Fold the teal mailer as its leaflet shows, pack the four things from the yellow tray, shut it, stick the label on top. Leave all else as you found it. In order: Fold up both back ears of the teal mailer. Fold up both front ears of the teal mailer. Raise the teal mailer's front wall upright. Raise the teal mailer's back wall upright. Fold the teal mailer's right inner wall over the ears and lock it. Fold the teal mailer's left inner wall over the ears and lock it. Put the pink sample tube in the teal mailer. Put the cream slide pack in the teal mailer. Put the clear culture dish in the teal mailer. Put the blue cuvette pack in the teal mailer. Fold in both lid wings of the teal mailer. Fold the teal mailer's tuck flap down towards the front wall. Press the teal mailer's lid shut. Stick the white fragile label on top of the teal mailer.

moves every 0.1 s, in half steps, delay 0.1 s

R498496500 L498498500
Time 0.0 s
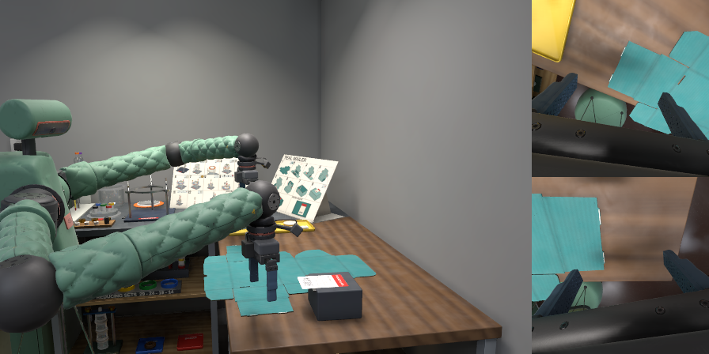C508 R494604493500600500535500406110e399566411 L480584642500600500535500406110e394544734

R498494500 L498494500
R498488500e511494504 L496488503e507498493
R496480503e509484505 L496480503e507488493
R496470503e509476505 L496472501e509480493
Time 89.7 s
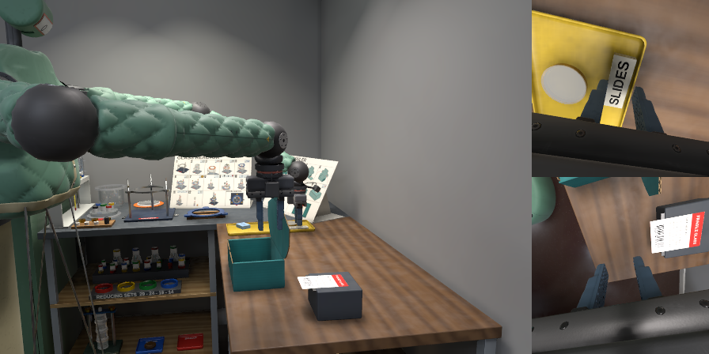C508 R499571508499600500599501514036e417500412 L530617687500600500512500401034e421501721

L497512497
hold
L496502499502500501497
hold
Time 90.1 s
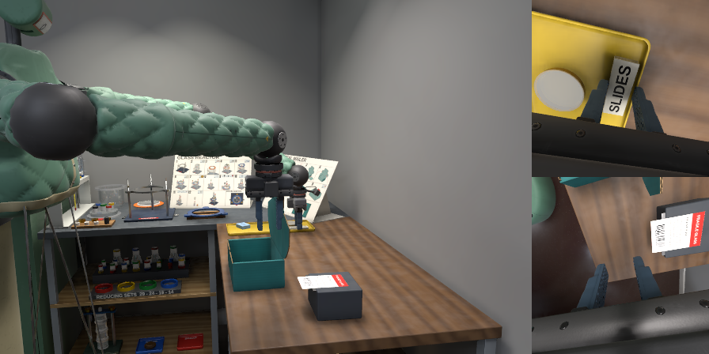C508 R499570508500600500599500514036e417500412 L530620687500600499512499401034e422503720

L496504499502500501497
hold
L496504499500500500497
hold
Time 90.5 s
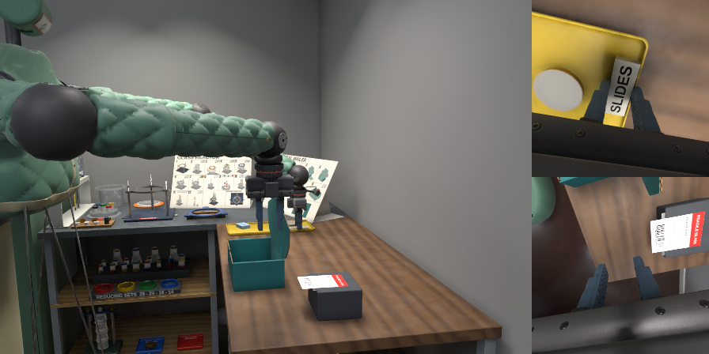C508 R499571507499600500599500514036e417500412 L530620687500600500512500401030e422503720

hold
hold
L496456499
L492414493502502501500
L474406469500510500500e494458511
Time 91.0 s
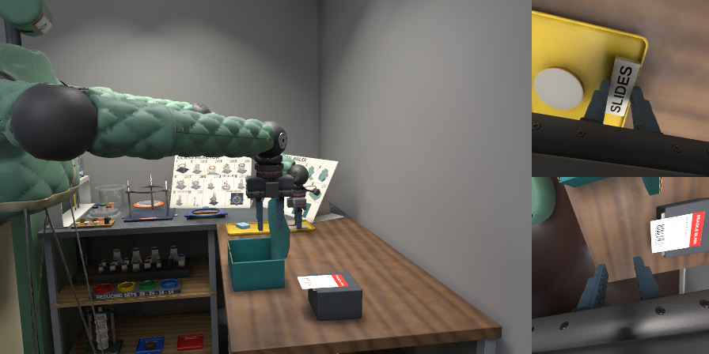C508 R499571508499600500599501514036e417500412 L529617687500600500512500401029e421502721

L453426445500520500500
L440452426500526500500
L434474418500530500500
Re511508512 L432486413500532500500e506492494
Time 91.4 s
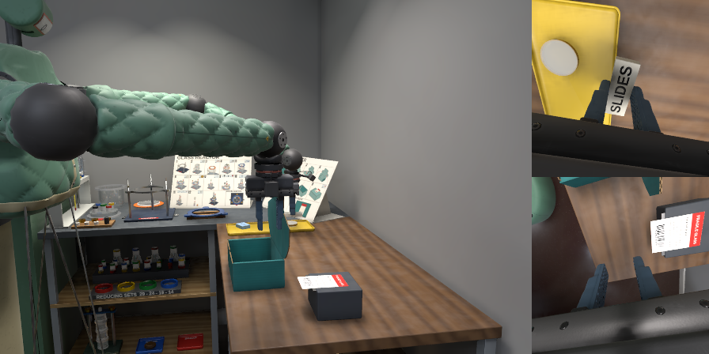C508 R499570508500600500599500514036e417500411 L521602676500600500499500400029e416492727

L435488416500530500500e512488489
L432486413499530502500
L429488416499530502500
L429486414500532500500
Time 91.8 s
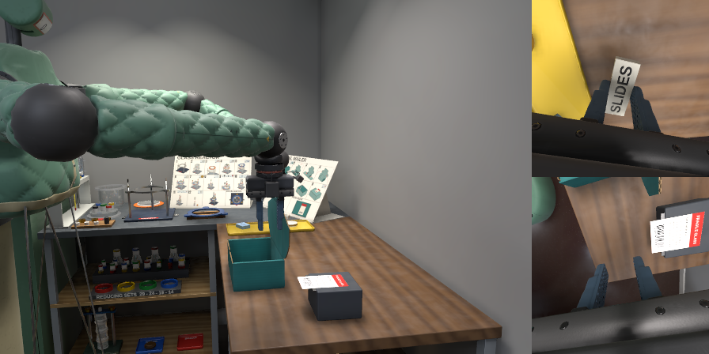C508 R499571508499600500599501514036e417500412 L507600658500600500476500403029e415489728

Re511506512 L431486414500532500500e522496478
L431486414499532502500e528496473
L431486414499532502500e528496473
L432488413500530500500e531502468
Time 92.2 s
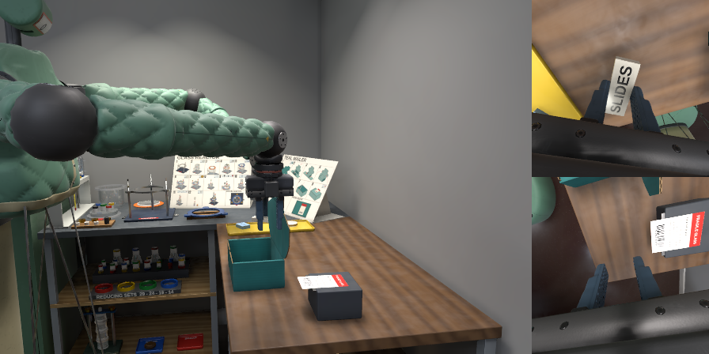C508 R499570508500600500599500514036e417500412 L492597639500600500453500412029e417487726

L434486413500530500500e535502463
Re510504509 L439488411500532500500e541502457
L451488404500534500500e549502447
L472496398499534502500e561508429
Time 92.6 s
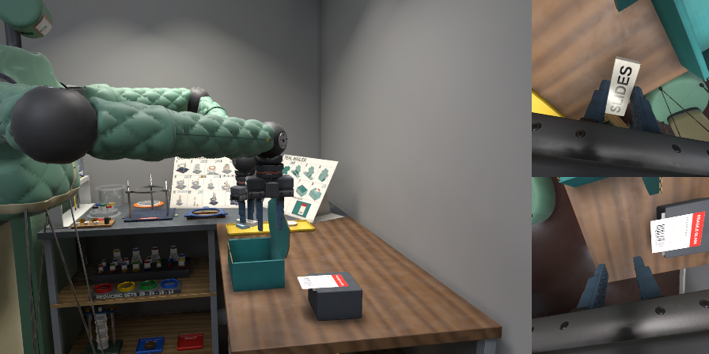C508 R499571507499600500599500514036e417500412 L478595620501600500434501425029e422486720

L494500395499532502500e567508417
L511498394500530500500e568510407
L514502391500530500500e565516403
L516504394500530500500e559520403
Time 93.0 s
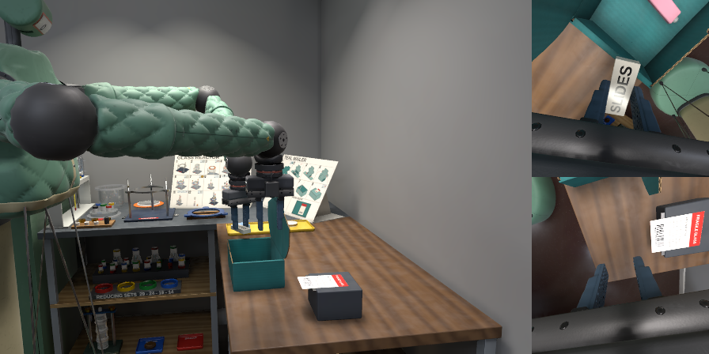C508 R499571507499600500599501514036e417499412 L476595597500600500417500444029e435486704

L515502396498532499500e555518402
L515498396498532499500e549516400
L515500396498530499500e547516393
L514504397500530500500
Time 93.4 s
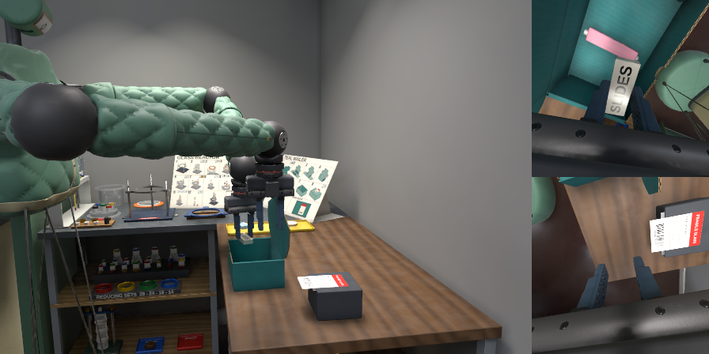C508 R499570507500600500599500514036e417499412 L480596573500600500406500466029e447488683

L515500404501528498500
L508500442499518497500
hold
L498494506498500499500
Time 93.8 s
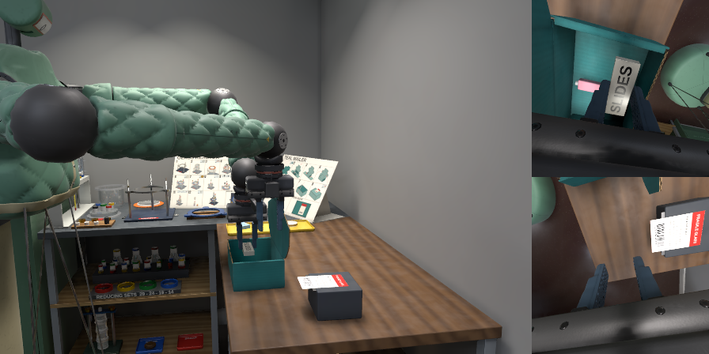C508 R499571507499600500599500514036e417500412 L483597553500600501401500484029e453491666

hold
L499502502
L500534500
L498566499e505544478
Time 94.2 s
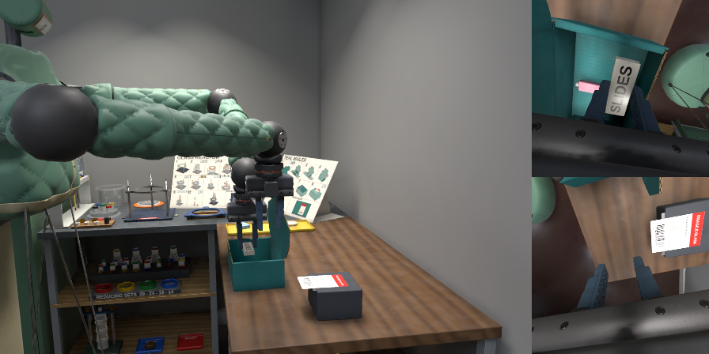C508 R499570507500600500599500514036e417500412 L483597554500600500401500484029e453491666

L497578501
L499568502
L496554505
L495538503
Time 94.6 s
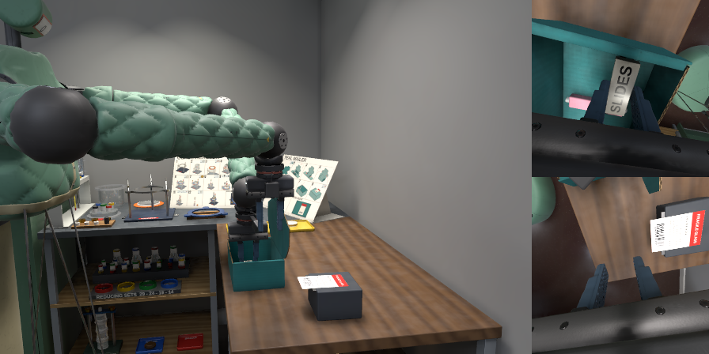C508 R499571507499600500599500514036e417500412 L483613553500600500401500484029e454500663

L497526501
R497496501 L497522501500500500508e502520482
Le501514484
L497502501
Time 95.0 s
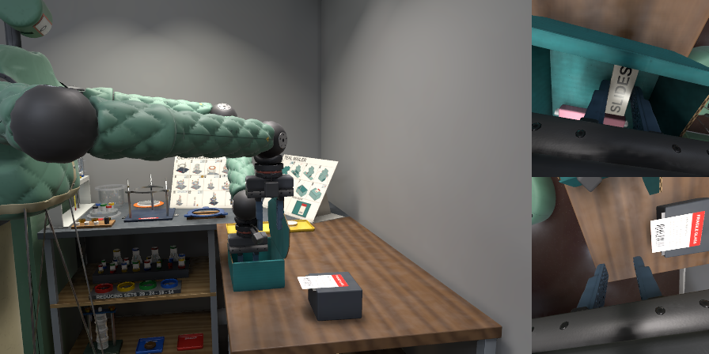C508 R499570507500600500599500514036e417500412 L483620554500600500401500484030e454504661

hold
hold
hold
hold
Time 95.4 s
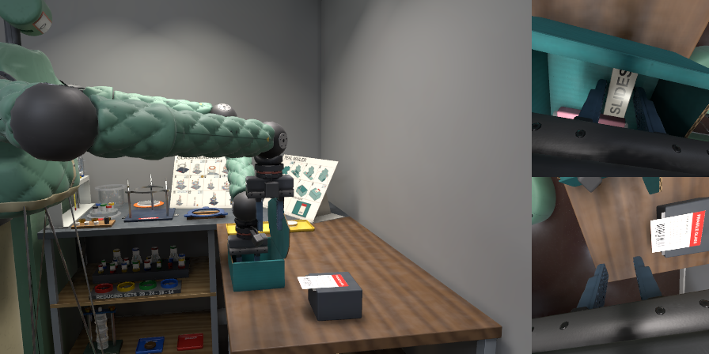C508 R499571507499600500599501514036e417499412 L483621554500600500401500484037e453505661

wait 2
L499498504
L498498506
L496496505
hold
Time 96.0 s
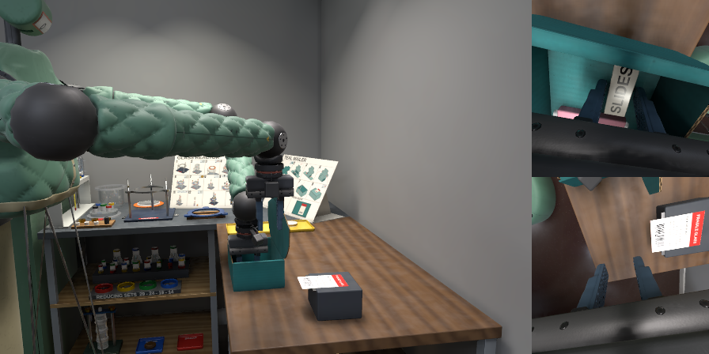C508 R499571507499600500599500514036e417499412 L483621554500600500401500484037e453505661

hold
L497452501
L497406501e503452511
L499388504e500440513
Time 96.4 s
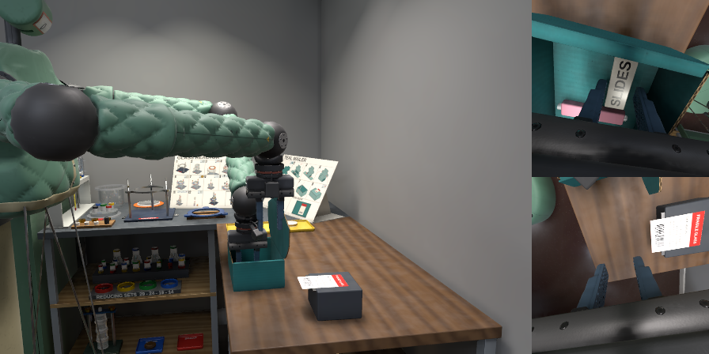C508 R499571507499600500599501514036e417499412 L483614554500600500401500484037e453503663

L496396513500498500509e498450520
L491422546500494500500e488460544
L482460580500490500518e476486572
L484478600500486500500e469488582
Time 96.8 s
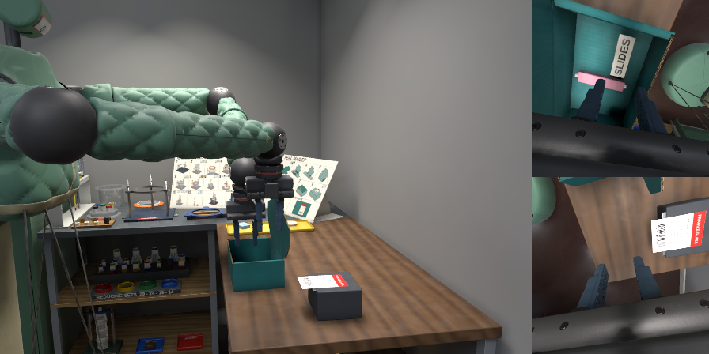C508 R499571507499600500599500514036e417500412 L482595561500600500402500481052e452489671

L480496607499486502509e464500583
L480498607500486500500e463502582
Re510498509 L480496605502486501509e459500581
L479496605502486501500e456498576
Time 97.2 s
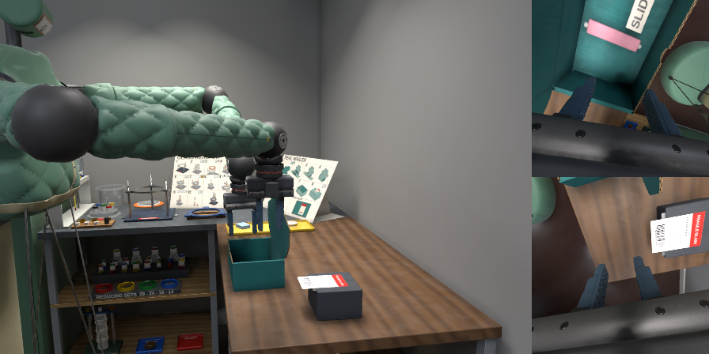C508 R499570507499600500599500514036e417500412 L478594584500600500404500471073e443486691

L478502606500486500509e449506580
L482496606500486500500e448498576
Re511508512 L485498604499486502503
L503500602500486500500
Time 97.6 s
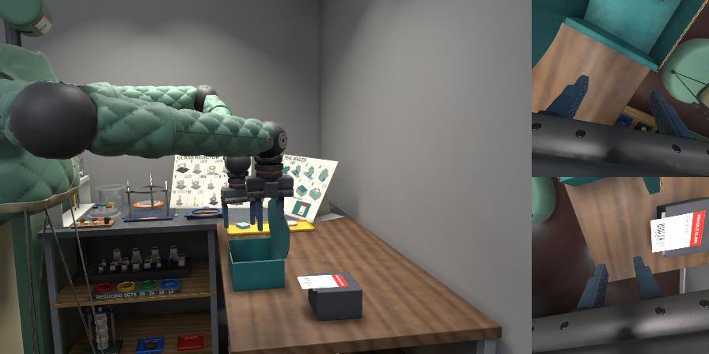C508 R499570507500600500599500514036e417499412 L474594607500600500408500461085e431485710

L521506604502484501500e457510549
L542502598502484501500e467498536
L547506593500486500500e475504525
L550508592500486500500
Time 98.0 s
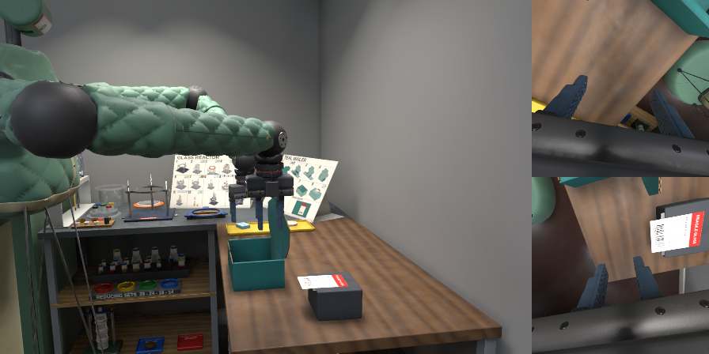C508 R499570508500600500599500514036e417499412 L480595629500600500413500450085e419485724

L551506595501486498500
L548506591501486498500
L549506589500486500500e491508508
L551506590502486501500e497510503
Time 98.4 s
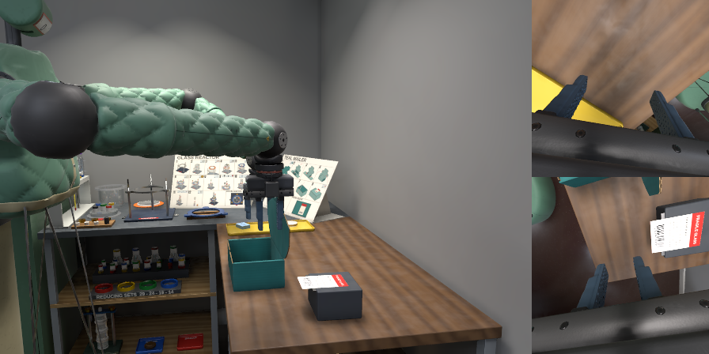C508 R499570508500600500599500514036e417499412 L491598649500600499419500441085e411487731

L551504588503486499500e500510500
L549506589501486498500e503514499
L549506589500486500500e506516496
L550504592500486500500e511516491
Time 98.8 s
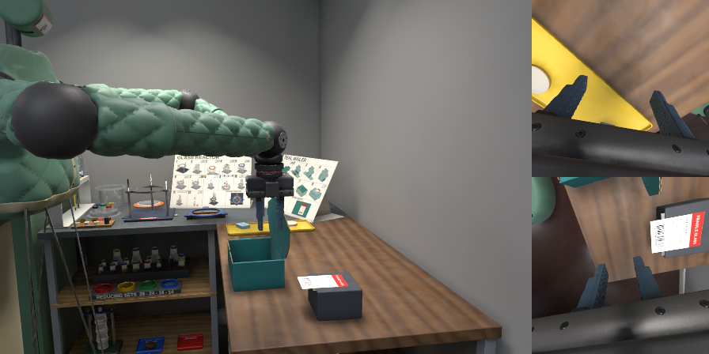C508 R499570508499600500599500514036e417499412 L503600670500600500426500433085e408488734

L549506589501486498500e515520486
L549506589503486499500e518518485
L551504590503486499500e523520480
L549504588501486498500e526522477
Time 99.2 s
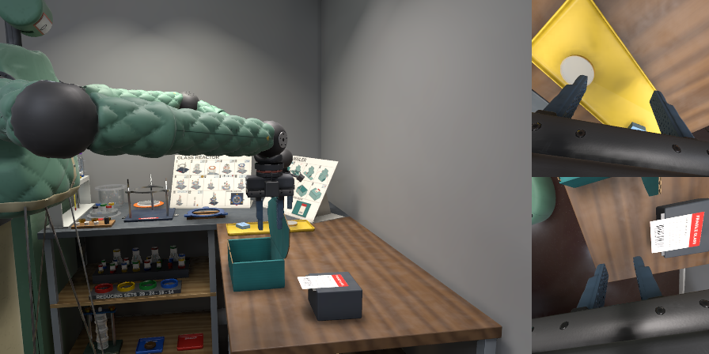C508 R499570508500600500599500514036e417499412 L515602690500600500434500425085e408490734

Re511508512 L546504584500486500500
L526500549
L504500514
hold
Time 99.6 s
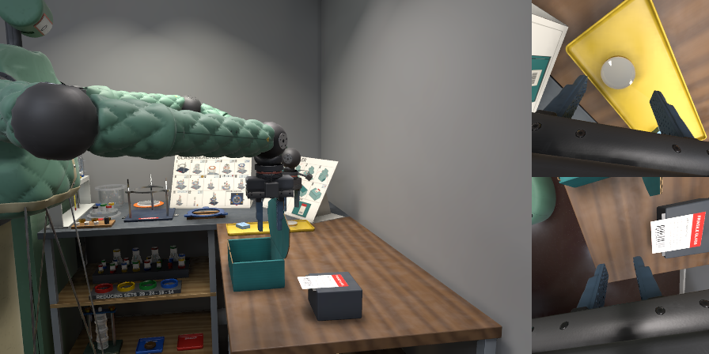C508 R499571508499600500599501514036e417500412 L523604705499600499439499420085e410494732

L497494497
L499502497
L499534502e530526474
L500564506e531538468
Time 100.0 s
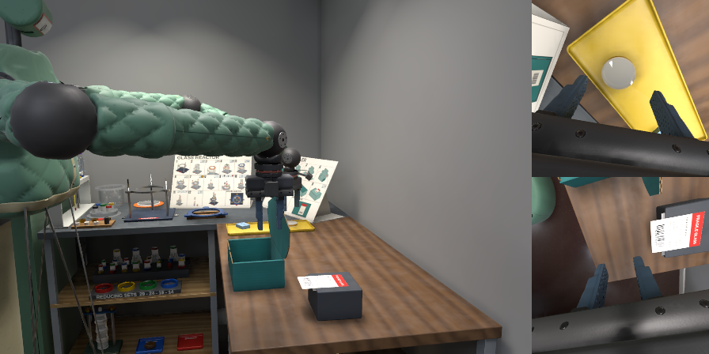C508 R499570508500600500599500514036e417499411 L523604705500600500439499420085e410494732

L501568504e530542468
L497552501501498498500
L496540499
L496524499
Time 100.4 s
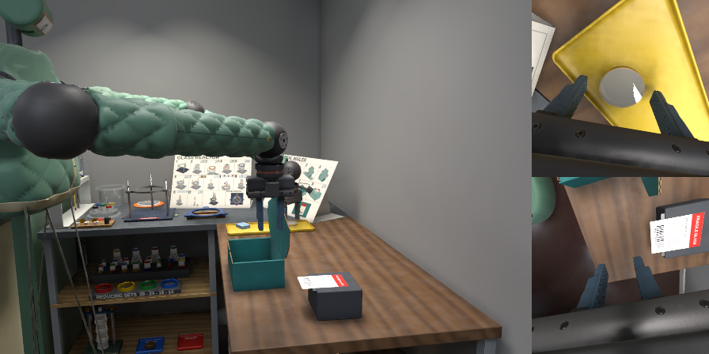C508 R499571508499600500599501514036e417499412 L523619706500600500440500420085e413500729

L497508497
L496500499
hold
L498496499500500500497
hold
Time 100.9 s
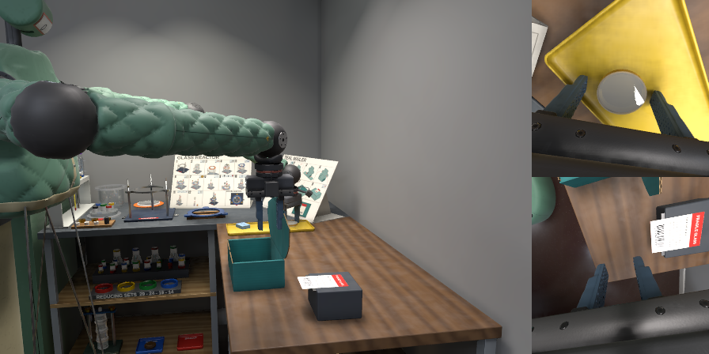C508 R499570508500600500599500514036e417499412 L523622706500600500440500420085e414502728

hold
L498494499500500500497
hold
L497496497502500501497
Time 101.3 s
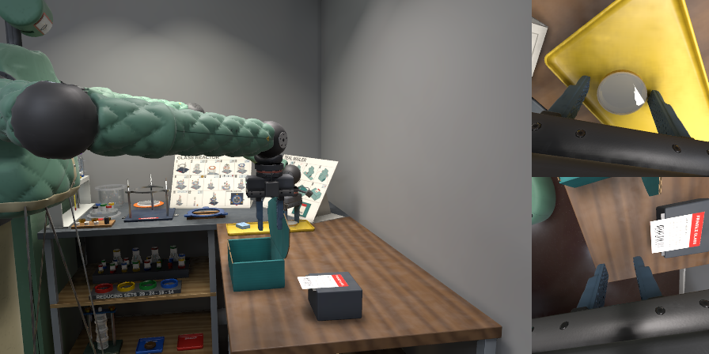C508 R499570508499600500599501514036e417499412 L523622706500600500440500420079e414502728

L497496497
L499496497500500500497
hold
L498496499500500500497
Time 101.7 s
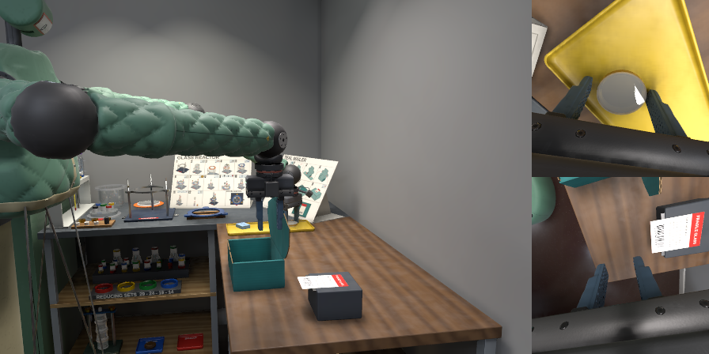C508 R499570508499600500599500514036e417499412 L523622706500600500440500420073e414502728

L498494499
L496494499501500498497
hold
L498496499500500500497
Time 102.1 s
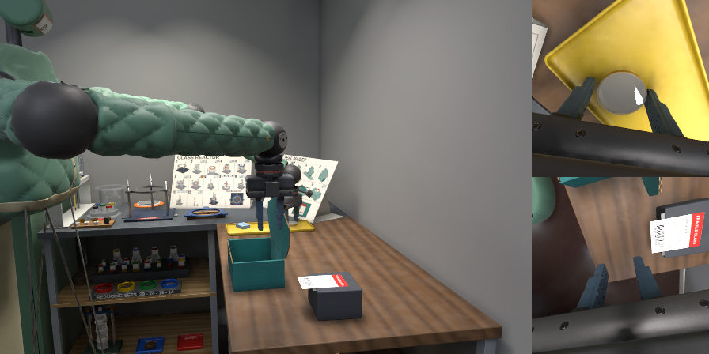C508 R499570508499600500599501514036e417499412 L523622706500600500440500420067e414502728

hold
L499496497500500500497
hold
L496494499500500500497
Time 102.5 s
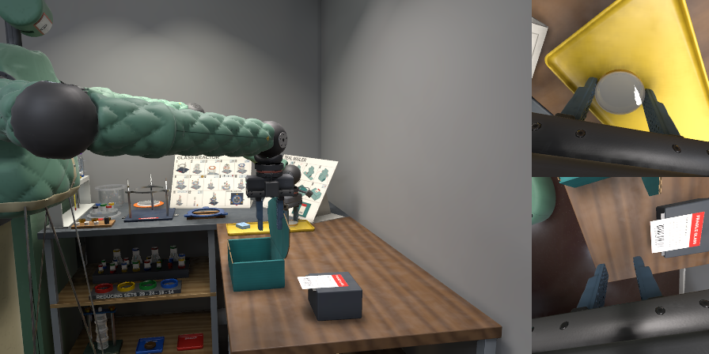C508 R499570508499600500599500514036e417499412 L523622706500600500440500420062e414502728

hold
hold
L499496497
hold
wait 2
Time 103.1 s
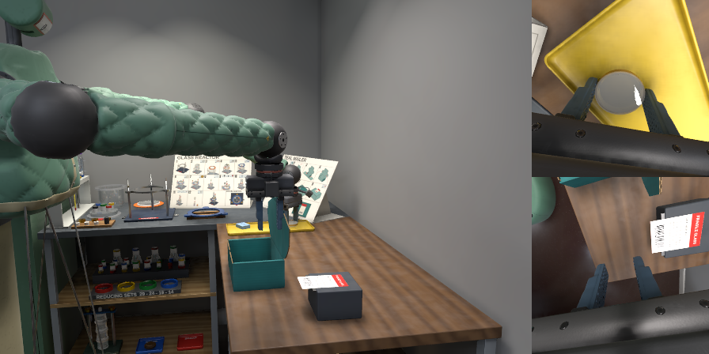C508 R499570508499600500599500514036e417499412 L523622706500600500440500420061e414502728

hold
hold
L497494495
hold
L499494497
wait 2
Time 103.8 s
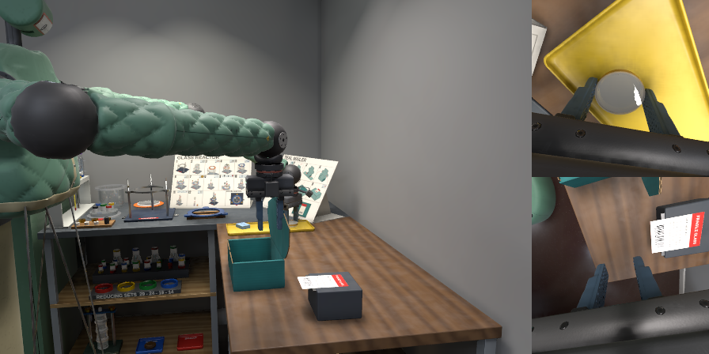C508 R499570508499600500599500514036e417499412 L523622705500600500440500420061e414502728

L497450497e508484494
L494408492500502500500e498464506
L479404468500506500500e492464510
L463428440502510501500e496470505
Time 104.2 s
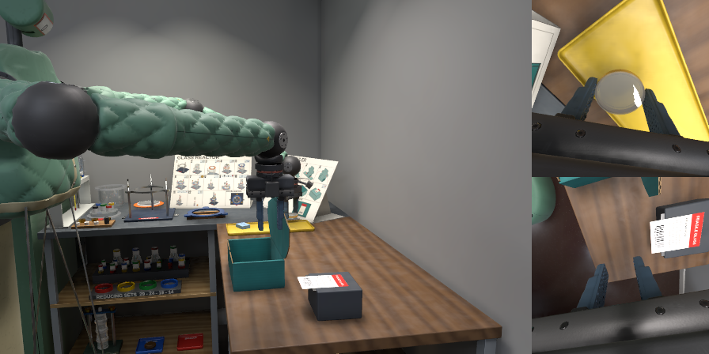C508 R499570508499600500599501514036e417499412 L522610704500600499439500421061e412497730

L455456420502514501500e503482499
L451476411500516500500e508492494
L446488407500518500500e514494490
L447488409499516502500e516496488
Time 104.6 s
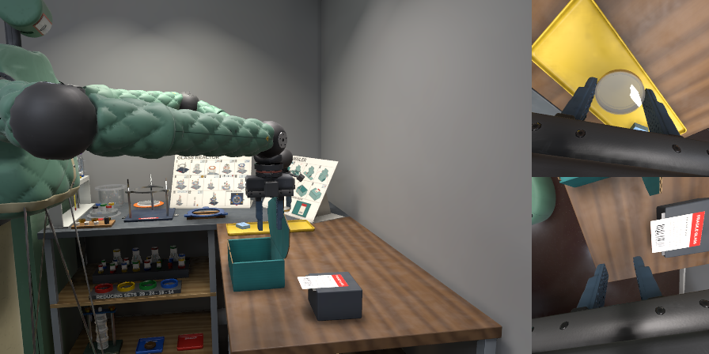C508 R499571508499600500599500514036e417499412 L512602686500600500431501428061e408490734

L447486405499516502500e517498487
L444488406500518500500e518500485
L445486404500518500500e523494480
L445486404499516502500e529498476
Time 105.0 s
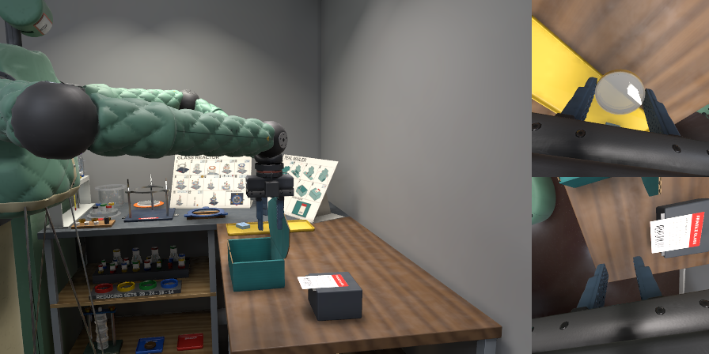C508 R499570508499600500599501514036e417499412 L501600666500600501422501438061e408488734

L448484407497516501500e529498476
L448486407498516499500
L447488405500518500500
Re510508509 L446488409500518500500e539502464
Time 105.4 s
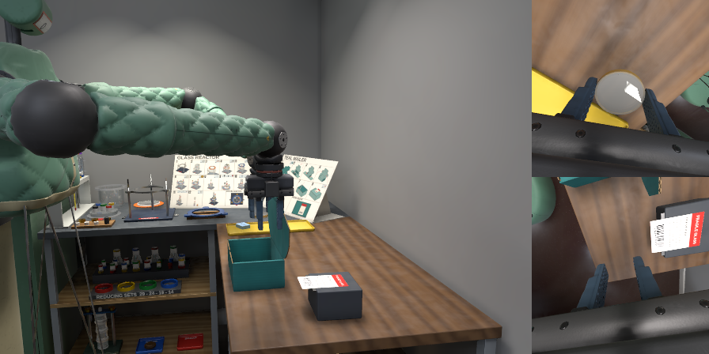C508 R499570508499600500599501514036e417499412 L490597645500600500415500448061e412486731

L446486407500516500500e543496459
L448486407500516500500e543500457
L453488405499516502500e550502449
L462492403499516502500e555504442
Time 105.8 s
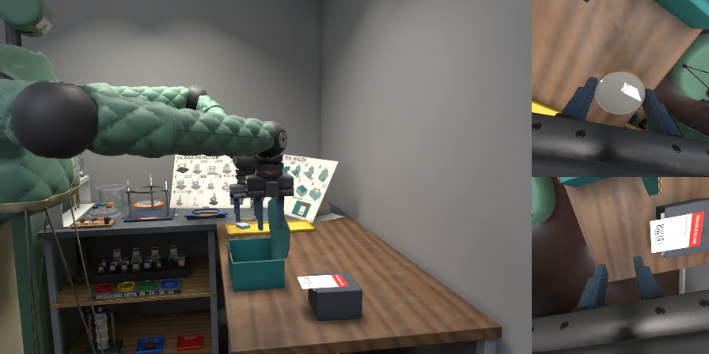C508 R499570507499600500599500514036e417499412 L478595625500600500409501460061e419484724

L483494398500518500500e563510428
L504500398500518500500e566516419
L519502397500518500500e570514409
Re509512511 L526504399500518500500e564516405
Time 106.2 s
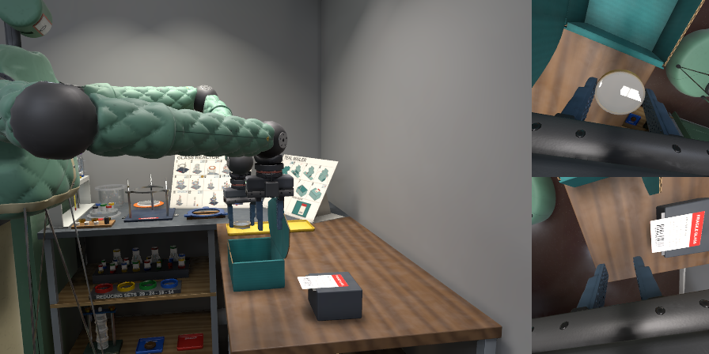C508 R499571507499600500599501514036e417499412 L477595602500600500404500472061e431485710

L528504400498516499500e560518406
L526508407498514499500e551520407
L519498443498510499500e533514437
L503500484
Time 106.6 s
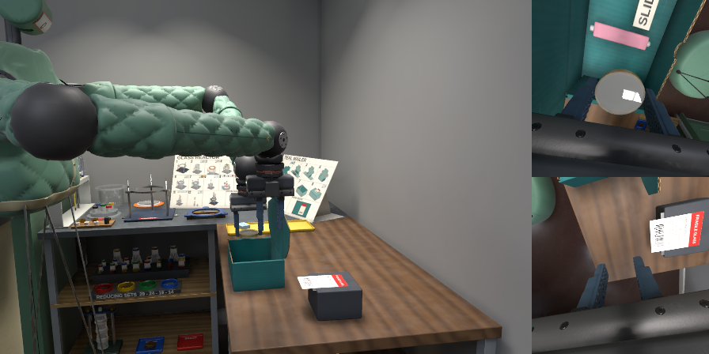C508 R499571507499600500599500514036e417499412 L483597581500600500401500484061e443486691

hold
hold
hold
hold
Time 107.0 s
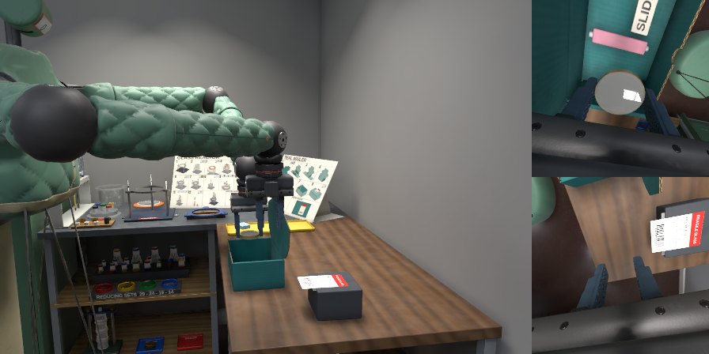C508 R499570507500600500599500514036e417500412 L483596581500600500401500484061e444487689

L499498502
L499500504
hold
hold
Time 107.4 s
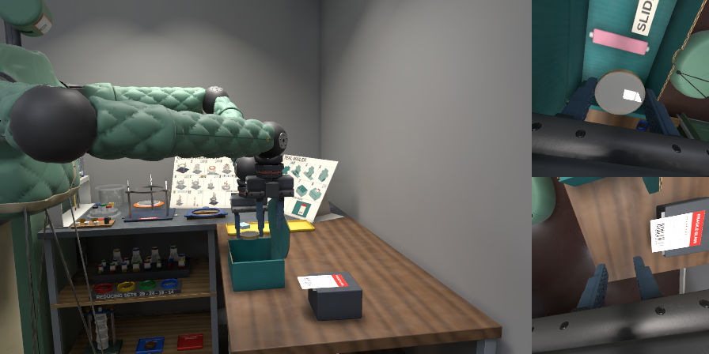C508 R499571507499600500599500514036e417500412 L483597581500600500401500484061e444487689

L497496503
hold
L497516501
L497552501
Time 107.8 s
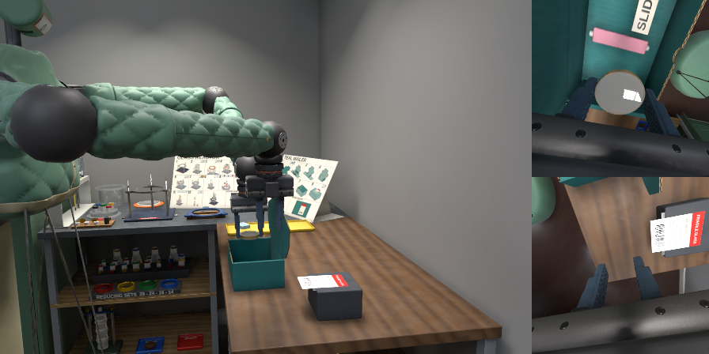C508 R499570507500600500599500514036e417500412 L483597581500600500401500484061e444487689

L497576501e510552476
L497580501e511552474
L499568502e511544472
L497552503e506544481
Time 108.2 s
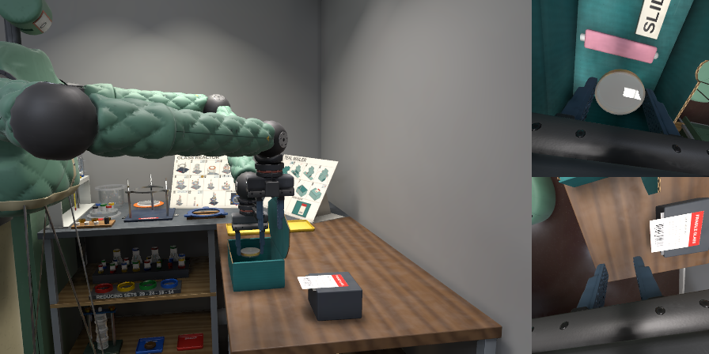C508 R499571507499600500599500514036e417499412 L483614581499600500401499484061e445495686

L499528502501500498500
L495526503
L496518501500500500508
hold
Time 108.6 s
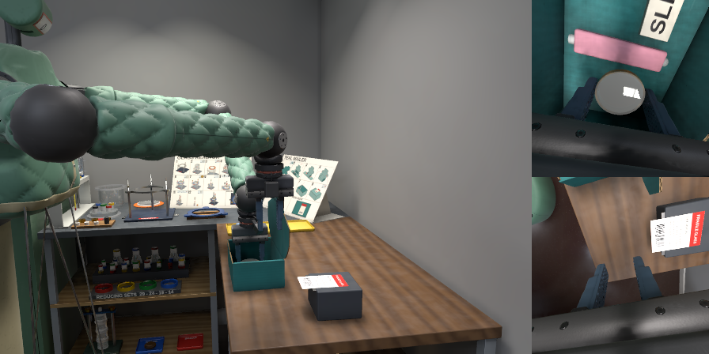C508 R499570507500600500599500514036e417500412 L483621581500600500401500484061e446501684

hold
hold
hold
hold
hold
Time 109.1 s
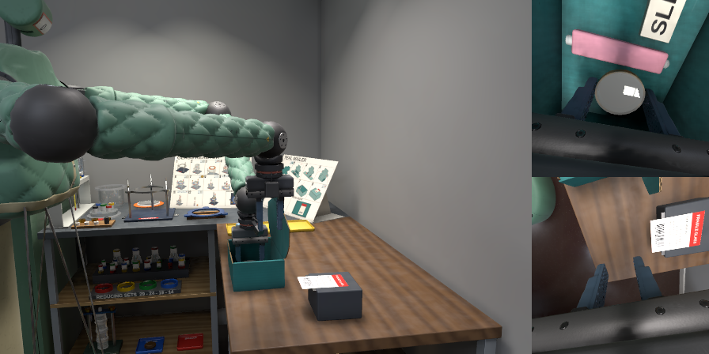C508 R499571507499600500599500514036e417500412 L483622581500600500401500484063e446502684

hold
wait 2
L499454502
L499410502e498456512
L497394501e499444510
